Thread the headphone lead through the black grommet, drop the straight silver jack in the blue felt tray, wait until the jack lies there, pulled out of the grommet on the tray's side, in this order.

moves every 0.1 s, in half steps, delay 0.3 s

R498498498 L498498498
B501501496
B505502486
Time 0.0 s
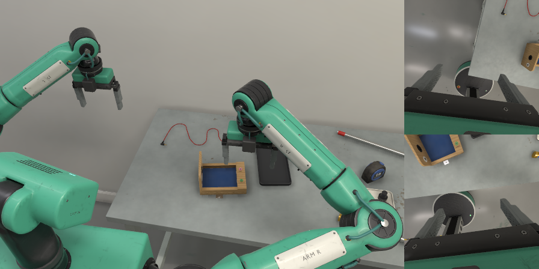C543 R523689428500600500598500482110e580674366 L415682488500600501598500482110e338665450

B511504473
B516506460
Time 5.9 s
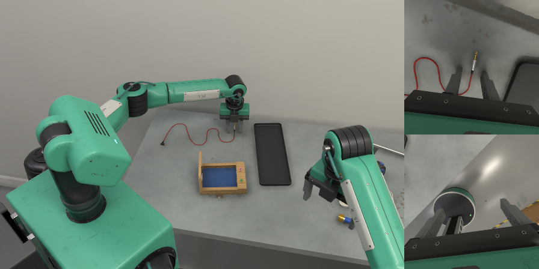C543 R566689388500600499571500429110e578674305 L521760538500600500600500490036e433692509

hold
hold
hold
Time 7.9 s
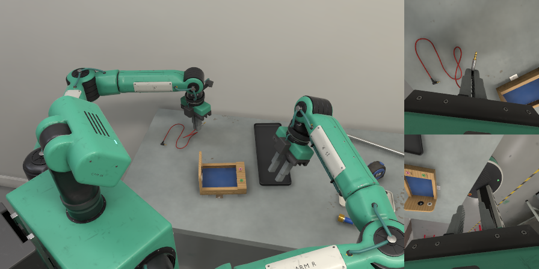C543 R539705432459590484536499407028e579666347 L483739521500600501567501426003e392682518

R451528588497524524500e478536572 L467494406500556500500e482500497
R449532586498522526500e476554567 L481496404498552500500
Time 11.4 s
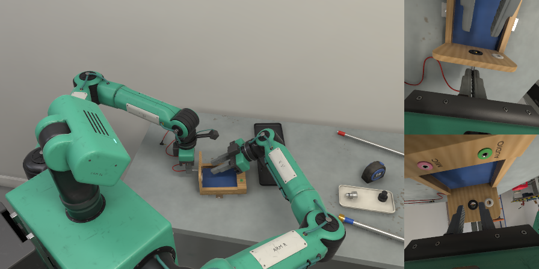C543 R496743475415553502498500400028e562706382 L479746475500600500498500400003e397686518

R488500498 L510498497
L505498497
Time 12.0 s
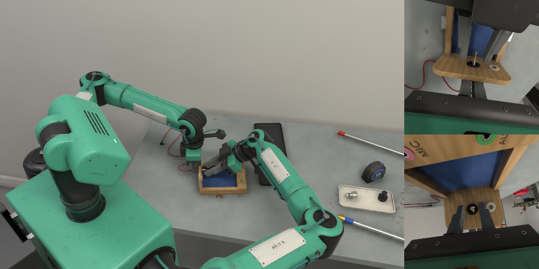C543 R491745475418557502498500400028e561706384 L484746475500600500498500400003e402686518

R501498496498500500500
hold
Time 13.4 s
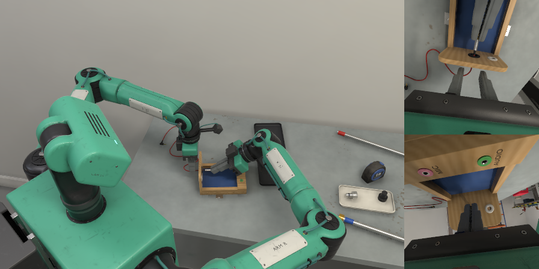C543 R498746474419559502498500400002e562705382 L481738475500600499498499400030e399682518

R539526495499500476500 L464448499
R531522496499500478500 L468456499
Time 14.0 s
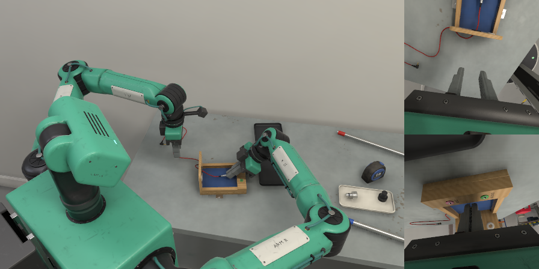C543 R511754474434575501498500400002e564699382 L470721475500600499498499400030e387674518

hold
hold
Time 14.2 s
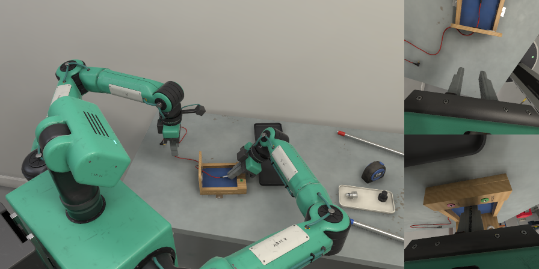C543 R511754474435576501498500400002e564699382 L469721475500600499498499400030e387674518

hold
hold
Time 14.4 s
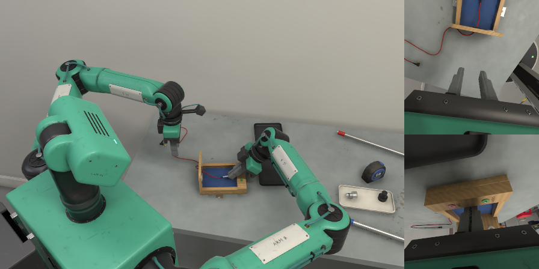C543 R512754474435576501498500400002e564698382 L469721475500600499498499400030e387674518

R500498498500500500532
R498498498
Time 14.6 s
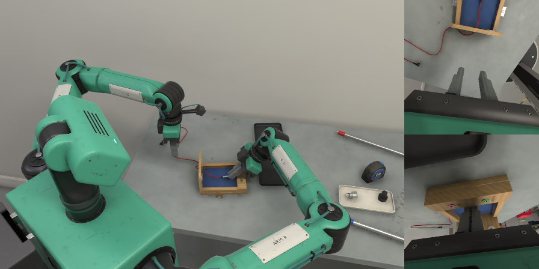C543 R512754474435576501498500400002e564698382 L469721475500600499498499400030e387674518

hold
hold
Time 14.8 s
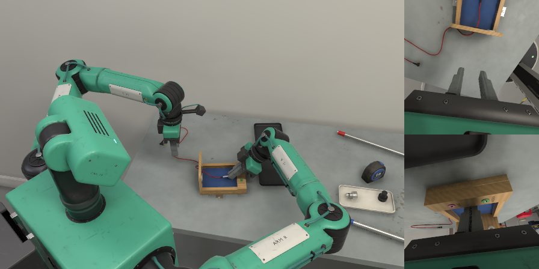C543 R512754474435576501498500400004e564698382 L469721475500600499498499400030e387674518

R503492496
R508480497
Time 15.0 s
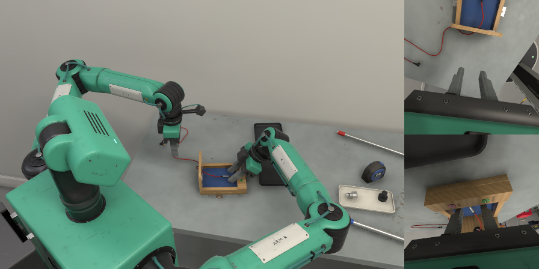C543 R511754474435576501498500400034e564698383 L469721475500600499498499400030e387674518

R516464498
R523448497502500502500
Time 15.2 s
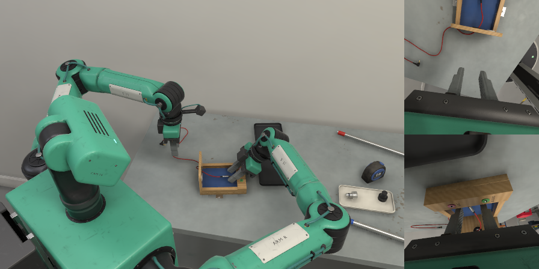C543 R511754474435576501498500400034e564698383 L469721475500600499498499400030e387674518

R527436496501500504500
R529430496
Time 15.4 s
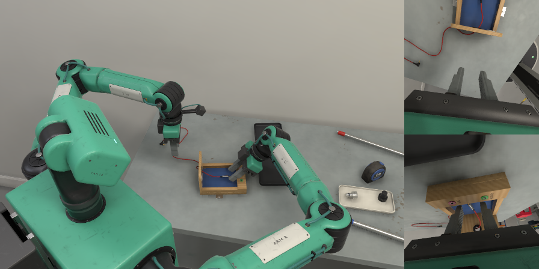C543 R513752474435576501498500400034e565697382 L469721475500600499498499400030e387674518

R529430496499500504500
R527436496
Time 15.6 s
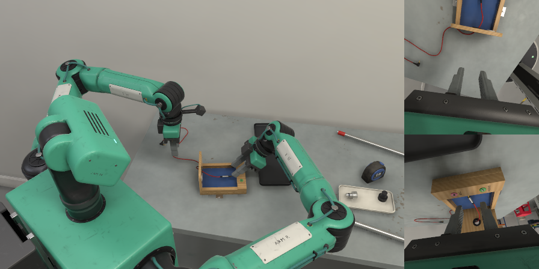C543 R516744474434575502498500400034e566693381 L469721475500600499498499400030e387674518

R523446497
R516460498500500502500
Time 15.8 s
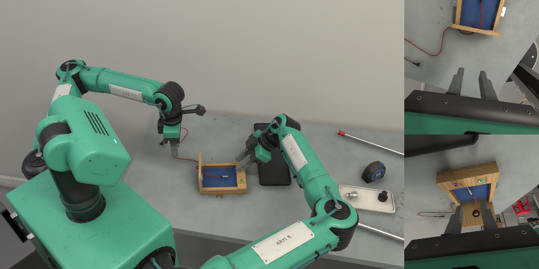C543 R519738474434575502498500400034e567691380 L469721475500600499498499400030e387674518

R508476497
hold
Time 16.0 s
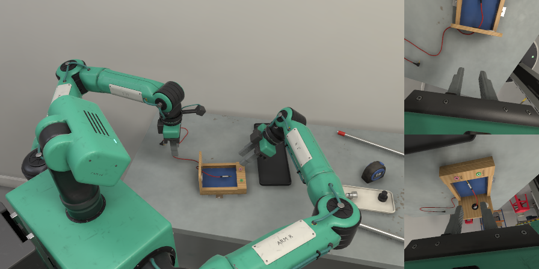C543 R522731474433574502498500400034e567687380 L469721475500600499498499400030e387674518

R501496496
hold
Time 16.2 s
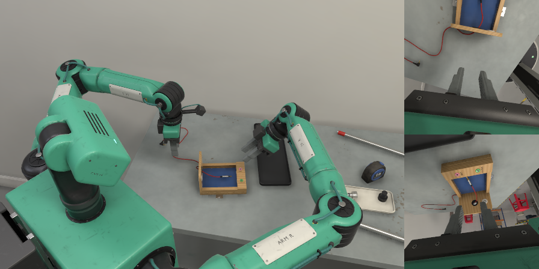C543 R523728474432574501498500400034e567687380 L469721475500600499498499400030e387674518

hold
hold
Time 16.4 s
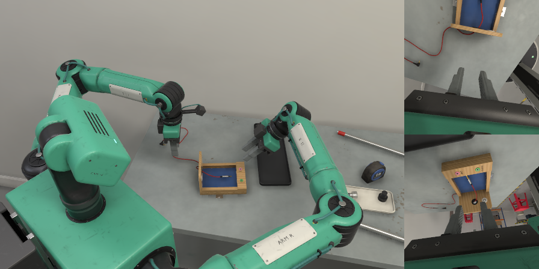C543 R523728474432574501498500400034e568686380 L469721475500600499498499400030e387674518

hold
hold
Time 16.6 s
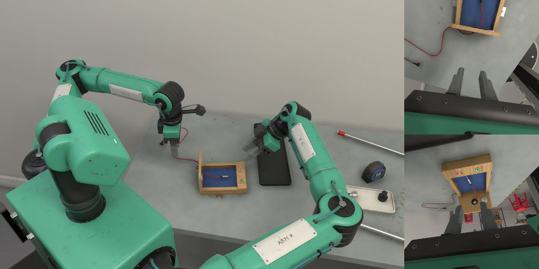C543 R523728474432574501498500400034e568686380 L469721475500600499498499400030e387674518

hold
hold
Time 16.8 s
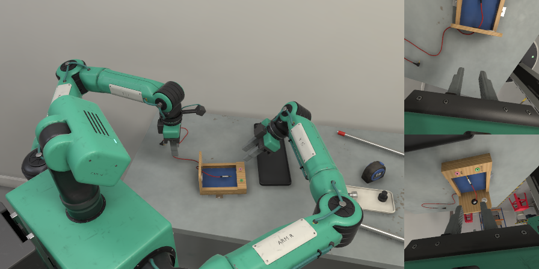C543 R523728474432574501498500400034e568686380 L469721475500600499498499400030e387674518

hold
hold
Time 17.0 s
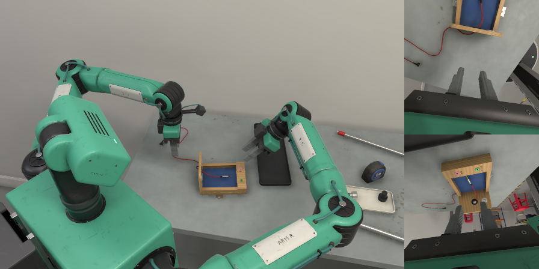C543 R523728474432574501498500400034e568686380 L469721475500600499498499400030e387674518

hold
hold
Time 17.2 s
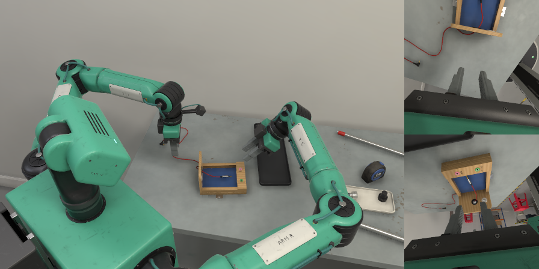C543 R523728474432574501498500400034e568686380 L469721475500600499498499400030e387674518

hold
hold
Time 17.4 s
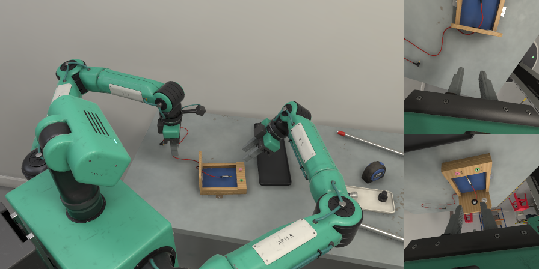C543 R523728474432574501498500400034e568686380 L469721475500600499498499400030e387674518

hold
hold
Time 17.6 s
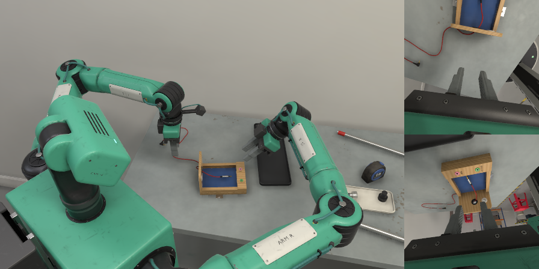C543 R523728474432574501498500400034e568686380 L469721475500600499498499400030e387674518

hold
hold
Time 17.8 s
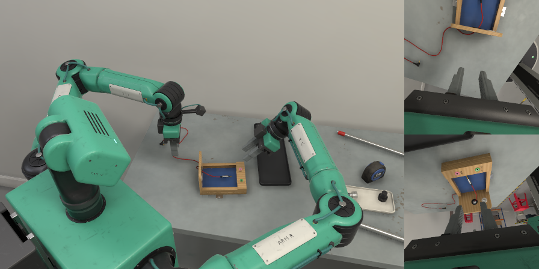C543 R523728474432574501498500400034e568686380 L469721475500600499498499400030e387674518

hold
hold
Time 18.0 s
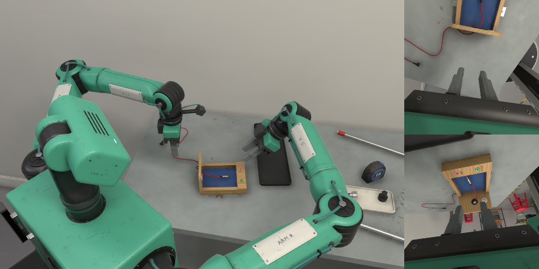C543 R523728474432574501498500400034e568686380 L469721475500600499498499400030e387674518

hold
hold
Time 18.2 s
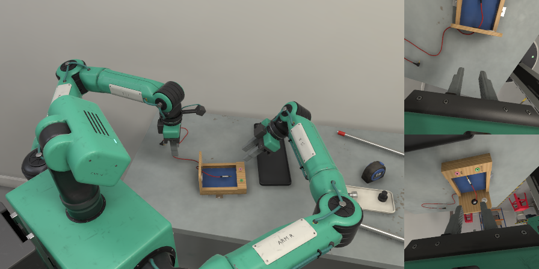C543 R523728474432574501498500400034e568686380 L469721475500600499498499400030e387674518

hold
hold
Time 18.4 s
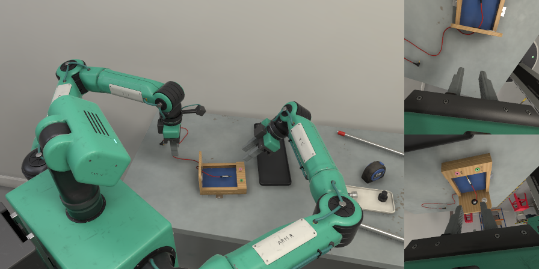C543 R523728474432574501498500400034e568686380 L469721475500600499498499400030e387674518

hold
hold
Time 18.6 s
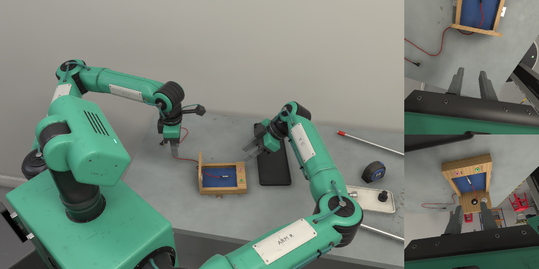C543 R523728474432574501498500400034e568686380 L469721475500600499498499400030e387674518

hold
hold
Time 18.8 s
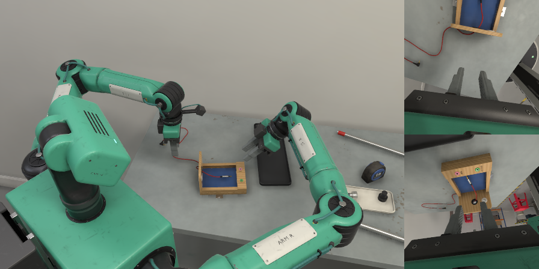C543 R523728474432574501498500400034e568686380 L469721475500600499498499400030e387674518

done
